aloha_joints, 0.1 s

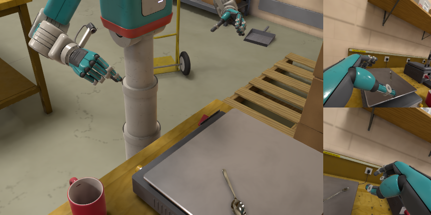R joints -28 20 48 125 84 -45 -6, 268 -294 353, 66 45 -61, 75 -38 54, 13, tips 10 15 82, 10 47 82, 4 29 49, -6 26 44, -14 26 39. L joints -34 57 -10 124 7 20 93, 232 107 309, 18 -94 -28, -94 -8 -34, 63, tips 10 8 81, 14 -69 82, 3 -70 83, -8 -70 80, -19 -69 68. Torso joints 615. Camera 712 -627 708, -55 57 -61, 71 70 0
[-0.592, 0.994, -0.175, 2.158, 0.123, 0.349, 1.624, 1.00, 0.010, 0.008, 0.081, 0.014, -0.069, 0.082, 0.003, -0.070, 0.083, -0.008, -0.070, 0.080, -0.019, -0.069, 0.068, -0.487, 0.356, 0.836, 2.188, 1.471, -0.778, -0.107, 0.21, 0.010, 0.015, 0.082, 0.010, 0.047, 0.082, 0.004, 0.029, 0.049, -0.006, 0.026, 0.044, -0.014, 0.026, 0.039, 0.615]

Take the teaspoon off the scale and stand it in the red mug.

[-0.591, 0.995, -0.175, 2.158, 0.123, 0.349, 1.624, 1.00, 0.010, 0.008, 0.081, 0.014, -0.069, 0.082, 0.003, -0.070, 0.083, -0.008, -0.070, 0.080, -0.019, -0.069, 0.068, -0.445, 0.402, 0.739, 2.181, 1.376, -0.764, -0.174, 0.21, 0.010, 0.015, 0.082, 0.010, 0.048, 0.082, 0.004, 0.029, 0.048, -0.006, 0.026, 0.043, -0.013, 0.026, 0.039, 0.615]
